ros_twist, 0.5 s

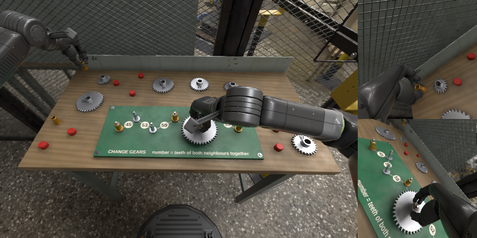R 397 -68 43, 1 -1 -100, 91 41 1, 24, tips 15 27 124, 24 65 125, 5 67 126, -10 43 56, -22 41 51. L 654 380 95, 9 -1 -100, -100 1 -9, 9, tips 15 -34 124, 24 -57 125, 6 -59 125, -9 -40 58, -21 -40 52. Base. Head 0 50. Camera 101 1 482, 59 0 -81, 0 -100 0

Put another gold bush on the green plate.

right_twist: {linear: {x: 0.108, y: -0.076, z: 0.085}, angular: {x: 0.00, y: 0.00, z: -0.08}}
right_gripper: {position: 0.036}
right_thumb: {thumb_x: 0.000, thumb_y: -0.012, thumb_z: 0.000}
right_index: {index_x: 0.002, index_y: 0.015, index_z: 0.000}
right_middle: {middle_x: 0.002, middle_y: 0.010, middle_z: -0.002}
right_ring: {ring_x: 0.001, ring_y: -0.004, ring_z: 0.018}
right_little: {little_x: 0.001, little_y: -0.004, little_z: 0.015}
left_twist: {linear: {x: -0.137, y: -0.145, z: 0.010}, angular: {x: 0.01, y: 0.00, z: -0.11}}
left_gripper: {position: 0.000}
left_thumb: {thumb_x: 0.002, thumb_y: -0.002, thumb_z: 0.000}
left_index: {index_x: 0.000, index_y: 0.000, index_z: 0.000}
left_middle: {middle_x: 0.000, middle_y: 0.000, middle_z: 0.000}
left_ring: {ring_x: -0.002, ring_y: -0.001, ring_z: -0.001}
left_little: {little_x: -0.001, little_y: -0.003, little_z: -0.002}
cmd_vel: {linear: {x: 0.000, y: 0.000}, angular: {z: 0.000}}
head: {pan: 0.00, tilt: 0.00}
